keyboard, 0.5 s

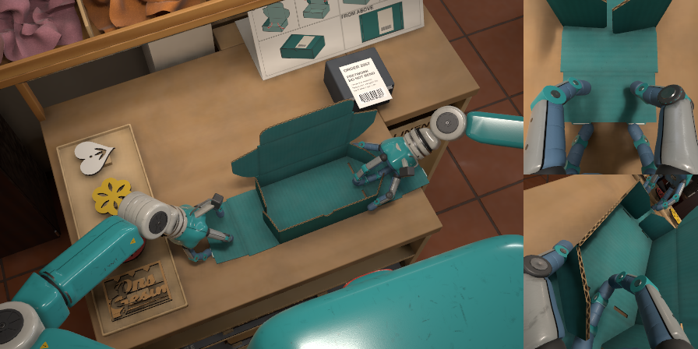R 174 1138 556, -79 53 -31, -36 1 93, 126, tips 0 -62 122, 6 0 122, 0 84 117, -3 0 122. L -126 1142 445, 46 87 18, 83 -36 -43, 65, tips 0 38 123, 39 0 123, 0 -40 123, -40 0 123. Base. Camera 1168, -2 89 45, 100 2 0

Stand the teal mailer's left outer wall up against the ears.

R> x9 L> d4 r12 w2 i2 l3 x2 middle 0 1 0 ring 1 0 0
